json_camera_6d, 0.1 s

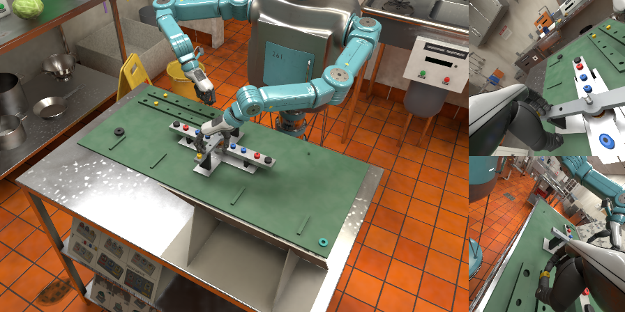R -108 -196 1498, -2 71 70, 66 54 -53, 3, tips 18 33 106, 19 58 108, 7 44 63. L -65 -25 1273, -2 72 69, 100 1 2, 48, tips 15 -15 124, 21 -79 125, 4 -79 125. Base. Camera 978, 1 -72 -70
{"right": {"position": [-0.108, -0.196, 1.498], "rotation": [0.754, -0.451, 0.478, 0.657, 0.535, -0.532], "gripper": 0.003, "thumb": [0.018, 0.033, 0.106], "index": [0.019, 0.058, 0.108], "middle": [0.007, 0.044, 0.063]}, "left": {"position": [-0.065, -0.025, 1.273], "rotation": [-0.012, -0.695, 0.719, 1.000, 0.007, 0.023], "gripper": 0.048, "thumb": [0.015, -0.015, 0.124], "index": [0.021, -0.079, 0.125], "middle": [0.004, -0.079, 0.125]}, "base": [0.000, 0.000, 0.000]}

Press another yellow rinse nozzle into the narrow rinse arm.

{"right": {"position": [-0.059, -0.184, 1.458], "rotation": [0.725, -0.479, 0.496, 0.689, 0.512, -0.513], "gripper": 0.000, "thumb": [0.018, 0.039, 0.103], "index": [0.020, 0.050, 0.104], "middle": [0.007, 0.045, 0.063]}, "left": {"position": [-0.064, -0.023, 1.275], "rotation": [-0.012, -0.695, 0.719, 1.000, 0.003, 0.019], "gripper": 0.048, "thumb": [0.015, -0.015, 0.124], "index": [0.021, -0.078, 0.125], "middle": [0.005, -0.079, 0.125]}, "base": [0.000, 0.000, 0.000]}
